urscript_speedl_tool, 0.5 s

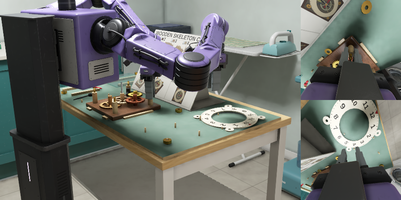R 215 370 1331, 0 100 0, 24 0 -97, 30. L -11 435 1452, 0 100 0, -27 0 -96, 19. Base. Camera 501, -1 30 95, 100 2 0

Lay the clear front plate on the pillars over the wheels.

speedl(in_tool([0.000, 0.000, 0.000, 0.00, 0.00, 0.00]), a=5) # right
rq_move(174) # right
speedl(in_tool([0.001, 0.000, -0.048, 0.02, 0.00, 0.00]), a=5) # left
rq_move(164) # left
set_base([0.000, 0.000, 0.000])
